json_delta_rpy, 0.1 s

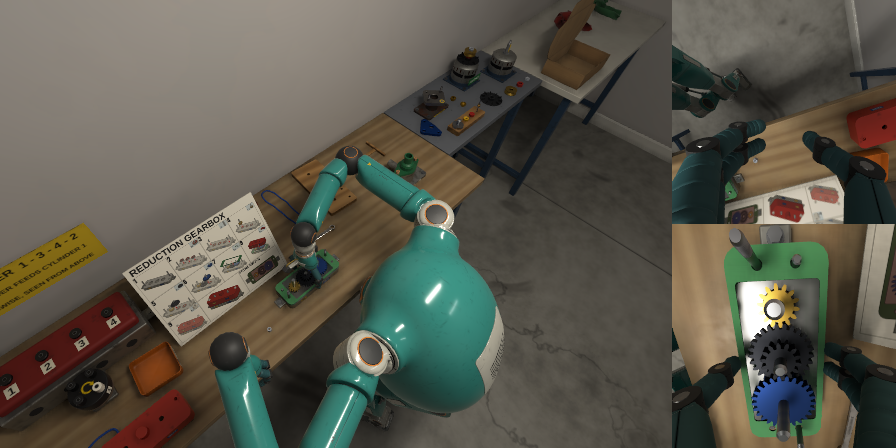R 386 6 41, -1 0 -100, 96 -28 -1, 89, tips 0 -56 145, 12 50 146, -12 50 146. L 297 397 198, -1 0 -100, 62 78 -1, 40, tips 0 29 145, 12 -28 147, -12 -28 146. Base. Camera 10 514 1195, 28 -52 -81, -87 -50 2

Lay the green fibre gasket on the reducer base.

{"right": {"position": {"x": 0.1, "y": 0.0, "z": -3.8}, "grip": 0.58}, "left": {"grip": 0.32}}
